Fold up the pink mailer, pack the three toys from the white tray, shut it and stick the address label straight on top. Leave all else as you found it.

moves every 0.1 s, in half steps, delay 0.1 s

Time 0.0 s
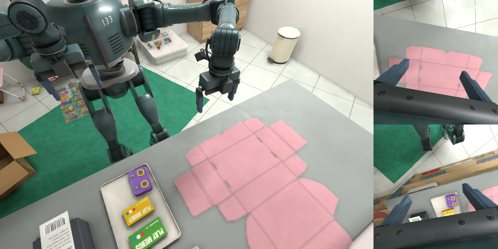C552 R416595357500600500589500545110e344551336 L520613360501600500589500545110e528569434

hold
R526514493498492498500 L489504522498492500500
R569538481496482498500 L470510555496482498500
R599554474494474498500 L459512576496474496500
R607558472494472496500 L455514582496472496500
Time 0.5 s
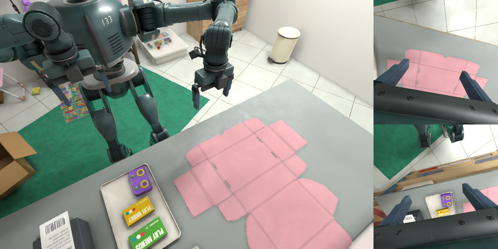C552 R425600354501600498585500553110e349553335 L516614367502600498585499552110e530570439

R605558472494472494500e586526497 L453514582496472496500
R605558472494472494500e584526503 L455514582496472498500
R607558470492472494500 L455514584496470498500
R607560470492472494500 L455516584496470498500
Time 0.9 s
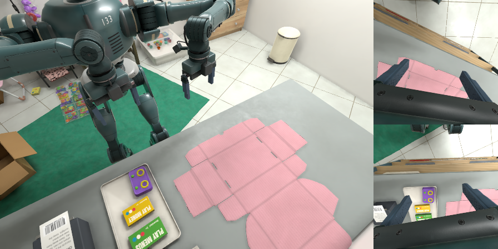C552 R447612348505600496572500569110e368559334 L507617385506600495573499569110e533572454

R581544479494478496500 L465510563496478498500
R538520490 L485504529
L496500508
L498500500
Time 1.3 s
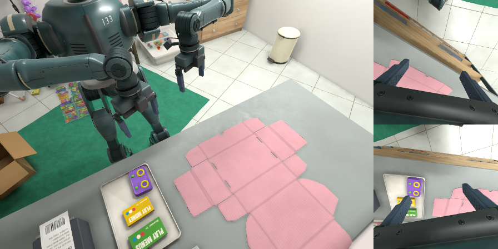C552 R461619345507599493564500577110e382564336 L502619395508599493563500577110e533575464

hold
B500501499
B499504497
B499508495
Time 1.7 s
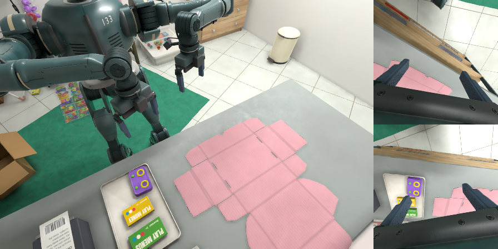C552 R460619345508599493564500577110e382564336 L502619395508599493563500577110e533575464

B498512492
B498516490
B497520487
B497524485
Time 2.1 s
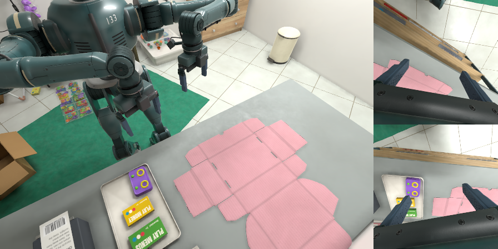C552 R462619346508599493566500575110e383564339 L505619396508599493565500576110e537575463

B496527483
B496530481
B496532479
B496534477
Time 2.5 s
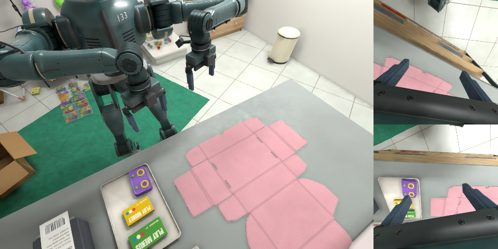C552 R467619350507599492570500572110e387564347 L512619397507599493569500572110e547575463

B495536477
B495538476
B495539475
B495539474
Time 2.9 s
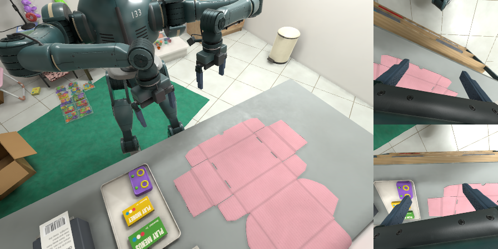C552 R474619354507599492574500567110e393564356 L522619398507599492574500567110e561575461

B495539474
B495539475
B495539475
B495538475
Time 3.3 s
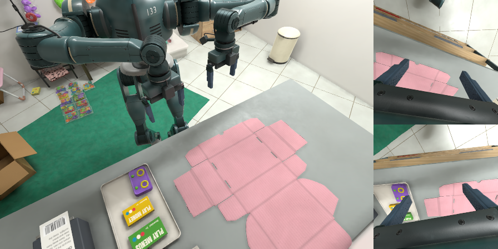C552 R481619358506599491579500561110e401564366 L532619398506599492579500561110e576575458

B495535477
B495533478
B496531480
B496529481
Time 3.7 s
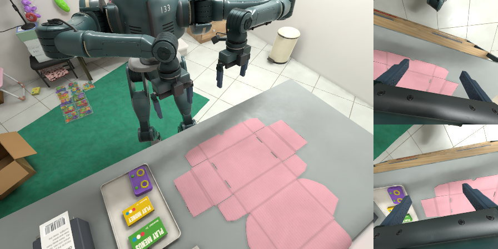C552 R487619361506599491583500555110e408564375 L541619397506599491583500556110e590575454

B497526483
B497523485
B497519488
B498515490
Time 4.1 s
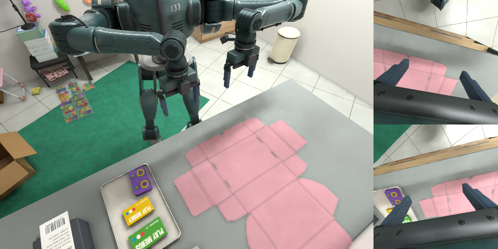C552 R492619363505599491586500551110e414564381 L548619396505599491586500552110e600575450

B498511493
B499507495
hold
hold
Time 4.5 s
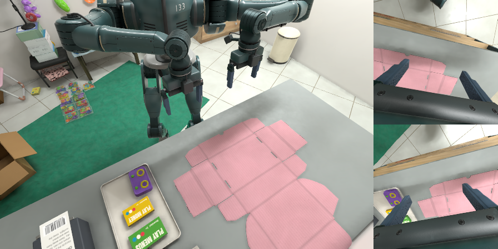C552 R494619363505599491587500550110e417564383 L550619396505599491587500550110e604575449

hold
hold
hold
R500504500 L500504500
R500514500e500514500 L500514500e500514500
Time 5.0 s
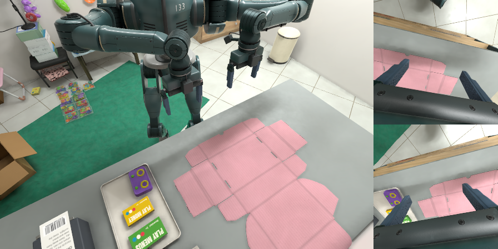C552 R494619363505599491587500550110e417564383 L550619396505599491587500550110e604575449

R500530500e500530500 L500530500e500530500
R500544500e500542500 L500544500e500542500
R500552500e500548498 L500552500e500546500
R500548500e500546498 L500548500e500544500
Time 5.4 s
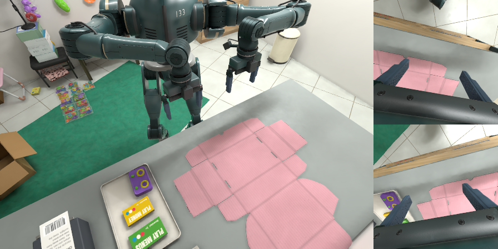C552 R494626363505599491587500550110e417570383 L550626396505599491587500550110e604580449

R500540500e500540500 L500540500e500540500
R500540500e500540500 L500540500e500540500
R500538500e500538500 L500540500e500540500
R500536500e500536500 L500538500e500538500
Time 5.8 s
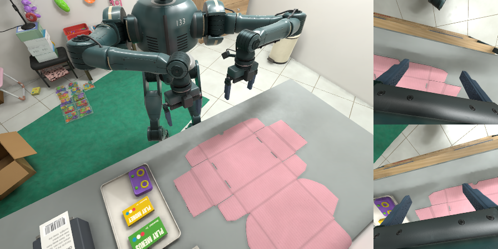C552 R494636363505599491587500550110e417579383 L550636396505599491587500550110e604589449

R500536500e500536500 L500534500e500536500
R500534500e500536500 L500532500e500534500
R500524500e500530502 L500524500e500532500
R500510500
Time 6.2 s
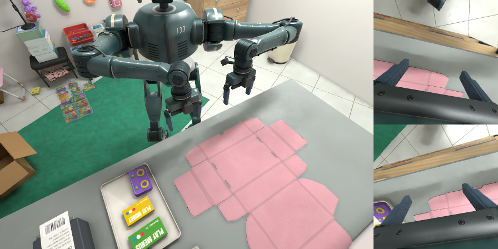C552 R494643363505599491587500550110e417587383 L550643396505599491587500550110e604597449

hold
hold
hold
hold
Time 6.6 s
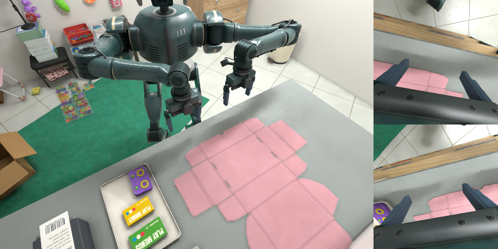C552 R494643363505599491587500550110e417589383 L550643396505599491587500550110e604599449

R527518467490500494500 L522518459494500496500
R555534432480500489500 L543534416488500494500
R569542415476500487500 L554544396486500491500
R569540417475498485500 L554542398486500491500
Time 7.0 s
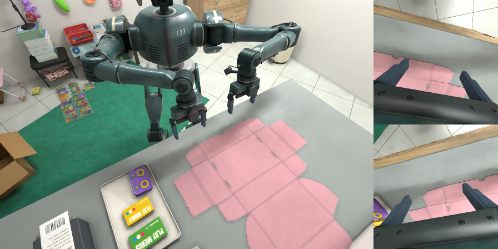C552 R501648354510598482587500550110e421591383 L556648384508599486587500550110e603600447

R567538419473498485500 L552540400484500491500
R567540417475500485500 L552540398484500491500e485506463
R567538417475500485500 L554542398484500491500
R563536422475498485500 L550538404484500491500
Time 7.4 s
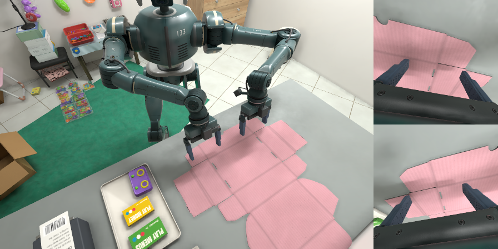C552 R516656337520592466587500550110e433599383 L567656363514596476586500550110e601603439

R540530452482498489500 L530532441488500494500
R515524481 L511524478
R502520496 L502518498
R500518500 L500518500
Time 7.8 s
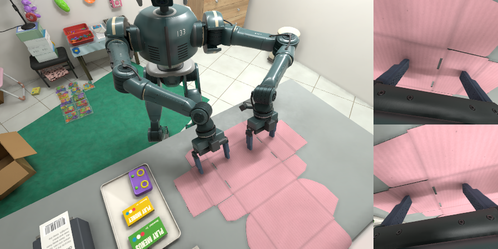C552 R523662328525587457586500551110e441605385 L572662353517594471586500550110e598605434

R500516500 L500520500
hold
hold
R489516518 L489520518
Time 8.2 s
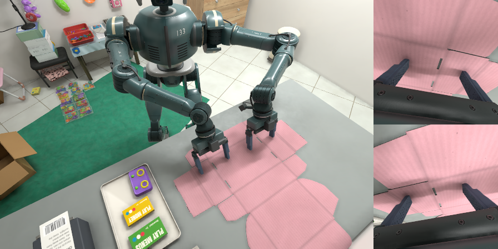C552 R523662328526586456586500551110e441606385 L572662353518594470586500550110e599605434

R479516535 L479518535
R470516549 L470518549
R470516549 L470518551
R470516549 L470518551
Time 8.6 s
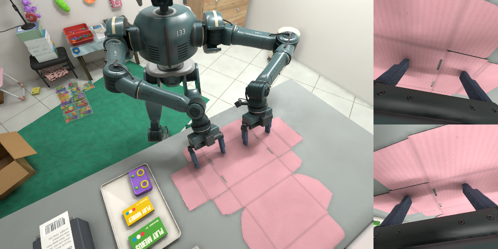C552 R518662335527585455586500551110e434603383 L568662359518593469587500550110e600605437

R470516549506502504500 L470518551
R470516549 L470516551
R470516551 L472516551
R470516551 L470516553
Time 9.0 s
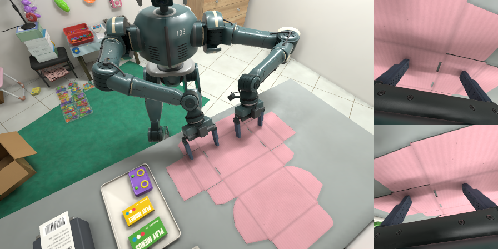C552 R513662344526585455587500550110e427600382 L562662368519593468587500550110e602606441

R470516549 L470516553
R470516549 L470514551e504494512
R470516549 L470514551506500504500e504498510
R468516551 L470512551e504504510
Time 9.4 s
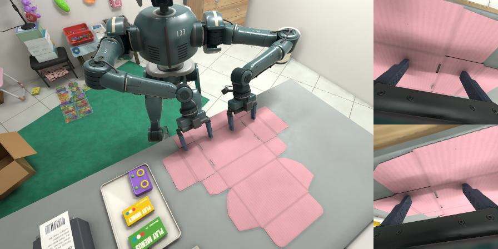C552 R507662354526585455587500550110e420598382 L557662378518593468587500550110e603605444

R470516547 L472512547e502504506
R479514531 L481512533e500500504
Re498500500
R496514506
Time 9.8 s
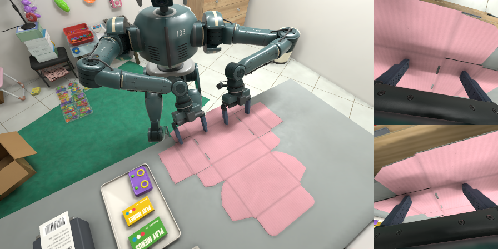C552 R503662360526585455587500550110e416596382 L553662385518593468587500550110e603605445

hold
R498508504 L500506504
R498480504 L498476504
R498450506 L504446500504496504500
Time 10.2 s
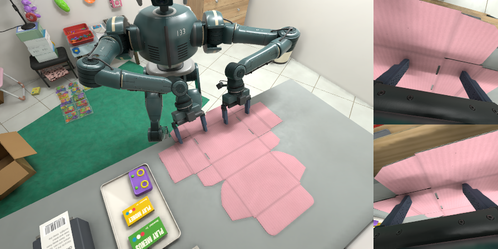C552 R503662361526586456587500550110e416596382 L552662385517594470587500550110e603604445

R502448512500500500500 L531448479501476516500
R505476522 L558474458501454530500
R509494528500500498500 L572492447501444536500
R509496528 L574492445499442536500
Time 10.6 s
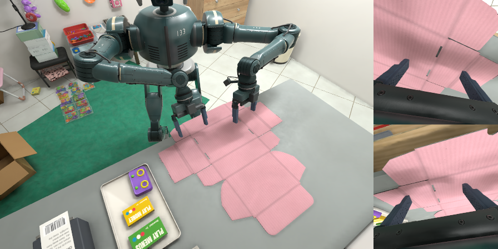C552 R503654364525586457586500550110e415591383 L560653379509596474573511567110e604603449

R507494528500498498500 L574490447499444536500
R507494528 L574490447498444538500
R507494530500498498500 L572490445498444538500
R507496530 L574488443501442536500
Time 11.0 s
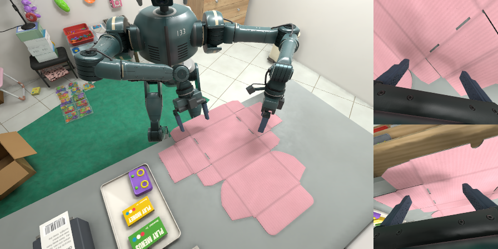C552 R505653370527586457586499551110e417590383 L576651368493596474534527590110e605604452

R507496530500498498500 L574488443501442536500
R507498528500498498500 L574488443499444536500
R507504528 L576488443499444536500
R507508528500500498500 L576488443499442536500
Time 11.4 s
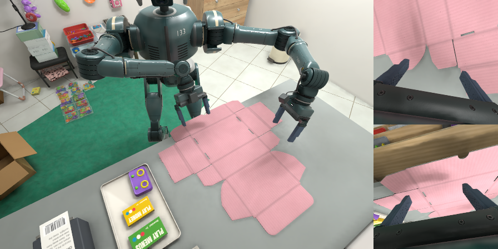C552 R506652377529585457585497552110e418589383 L591649356478592469487529595110e604605448

R507510528500498498500 L574488443499442536500
R507510528500498498500 L576488443501444536500
R507510526 L574488443501446534500
R507510526500498498500 L570490445499448532500
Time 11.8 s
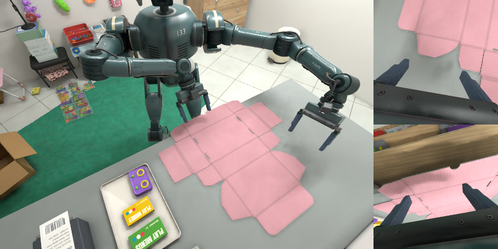C552 R508654383530585457585496553110e421590383 L607646344468585458443518580110e601606439

R503506518 L547494464499464520500
L519498485
hold
hold
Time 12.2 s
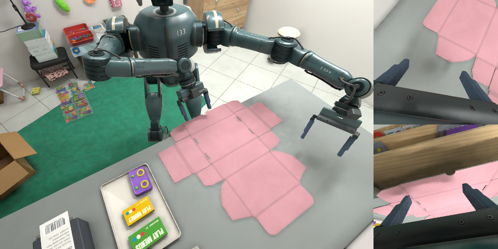C552 R509655386531585457584496553110e423590383 L615645338467581451426510566110e596606429

R502522502500502500500 L502524500500500500500
R504542504 L502546500
R504540502 L500544500
R502524500 L500526500
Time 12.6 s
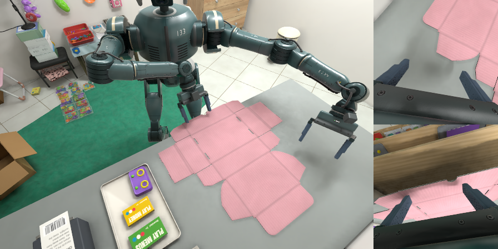C552 R509661386531585457585496553110e424593383 L615651338467581451426510566110e596608429

R500514498 L500516502
R500516498 L500516500
R502520498 L500518500
R502522496 L500516498
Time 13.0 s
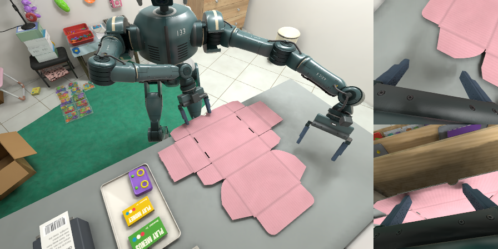C552 R509663386531584456585496553110e425595382 L615654338467581451426510566110e596610429

L500510500
hold
L500500500
R500504500
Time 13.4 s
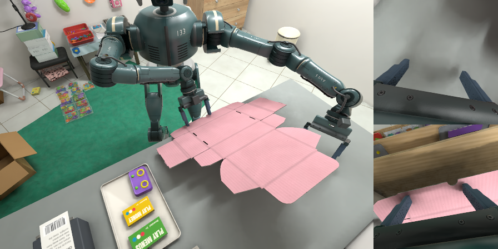C552 R509665386530585456585497553110e426596382 L615656338467581451426510566110e596611429

hold
hold
L476500487486502509500
L453500474471504519500
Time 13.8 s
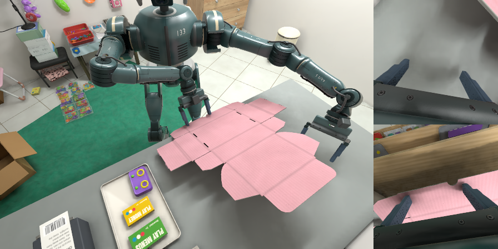C552 R509665386530585456585497553110e426596382 L615656337467580450426510566110e596611429

L445500470467504523500
L447496470467504523500e509526524
Re498498500 L457490472467502523500e507524518
L469488473467500525500e500528512
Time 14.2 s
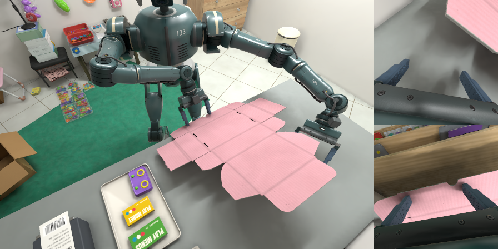C552 R509665386530585456585497553110e426596382 L604655331454560435426514566110e598616435

L477484471465498525500
L477486471467496523500
L479484473467496523500
L479482477467498523500
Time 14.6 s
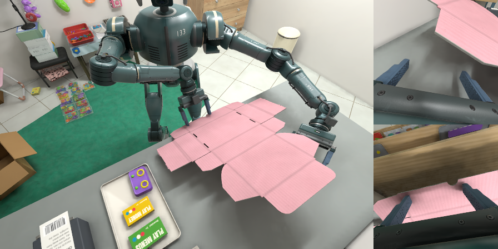C552 R509665386530585456585497553110e426595383 L598651325447534423422516561110e598623436

L476474489469506523500
L474468501471512521500
L484478505481510513500
L494492502
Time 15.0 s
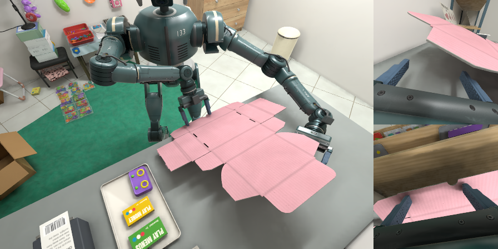C552 R509665386530585456585497552110e426595383 L593646324439508421423517561110e595630435

hold
hold
hold
hold
hold
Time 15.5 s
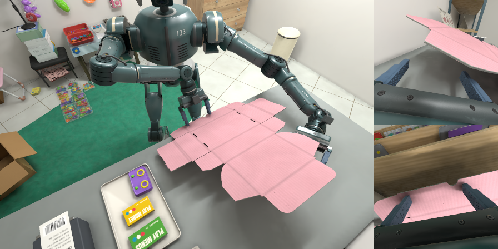C552 R509665386530585456585497552110e426595383 L593645324439506421423517562110e595630434

L498502498
hold
hold
hold
R500494500
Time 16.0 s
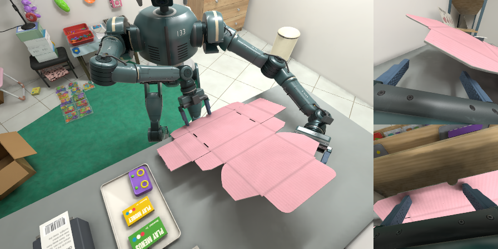C552 R509665386530585456585497552110e426595383 L593645324439506421423517562110e595630434

R498484502
R498474502
R502470498500500498500
R511456480492500496500
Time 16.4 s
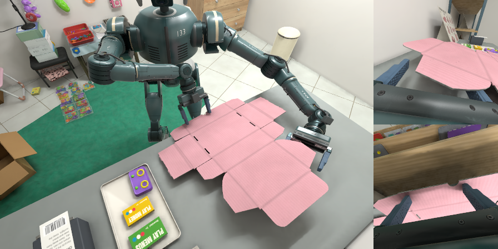C552 R509662386531585457585496553110e425593383 L593646324439507421423517562110e595631434

R522444459484502493500
R528446443480502491500
R533460437478502489500
R537484431474502489500
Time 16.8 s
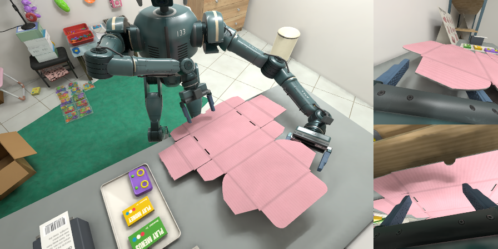C552 R513652379534579449585497552110e425588384 L593645324439506421423517562110e595630434

R537510431474504489500
R530538447480502491500
R517556465486502493500
R509554482 L500498502
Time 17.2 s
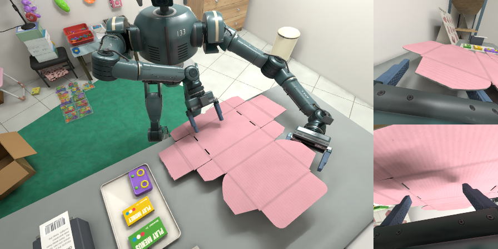C552 R520653365538567436586500550110e429592384 L593645324439507421423517562110e595630434

R502542496 L500494504498500502500
R500538500 L498492504496500504500
R498540502 L498492502496500504500
R498538504
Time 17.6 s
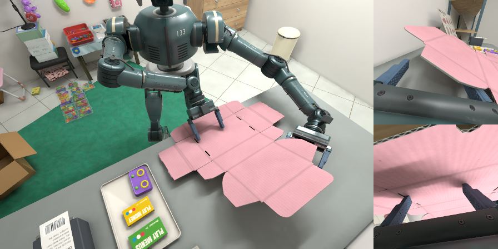C552 R521660363539563433587499550110e432598383 L592645325439505421423518561110e595631435

hold
hold
R496526502
L500500498
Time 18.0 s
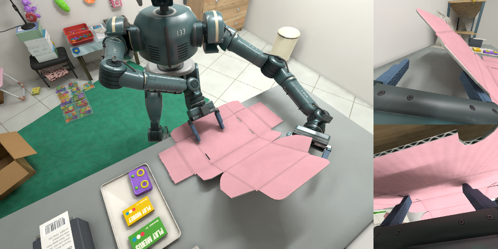C552 R522662363539562432587500550110e432599383 L592644325438503421423518561110e595631435

hold
hold
L479482517504514498500
R496526502 L459466536508530496500
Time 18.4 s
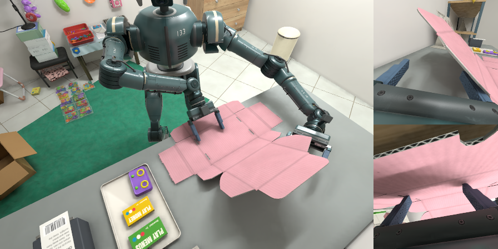C552 R522662363539562432587500550110e432599383 L592644325438503421423518561110e595631435

L448468546510536494500
R496526504506500504500 L446484544510536492500
R496526504 L444500540510534490500
L444512538510534488500
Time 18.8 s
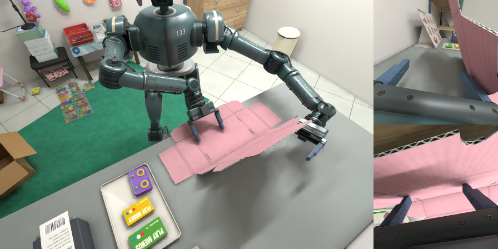C552 R522662363540562432587500550110e432599383 L584638332424509435437518576110e597626437

L451522536509532486500
L453528532509528484500
L463526525511518476500
L475522515513506471500
